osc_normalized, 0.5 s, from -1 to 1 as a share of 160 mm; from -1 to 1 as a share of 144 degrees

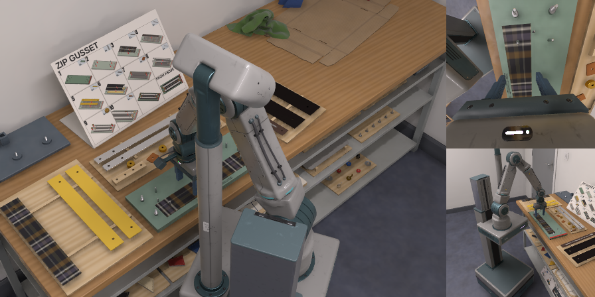R 210 331 62, 0 1 -100, 47 88 1, 65. Base. Camera -816 -141 1379, 65 23 -72, 34 -94 0

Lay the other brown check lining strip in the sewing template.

[-0.543, 0.469, 0.018, -0.002, -0.002, 0.152, -0.20, 0.000, 0.000, 0.000]
